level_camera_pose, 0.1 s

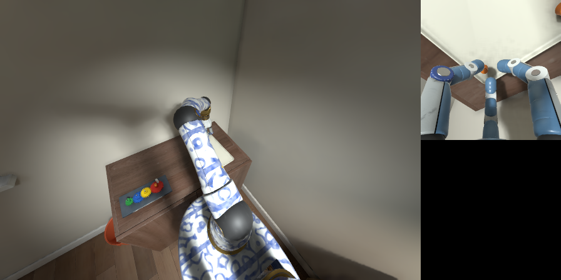R -34 698 674, 0 100 4, -82 -2 57, 23, tips 0 -20 146, 17 9 146, -17 10 146. Base. Camera 754, 0 75 66, 100 0 0
R491675418500600504418498557023t500500500i500500500m500500500 B500500500

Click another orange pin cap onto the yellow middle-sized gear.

R495676424500600505413497550023m500500499
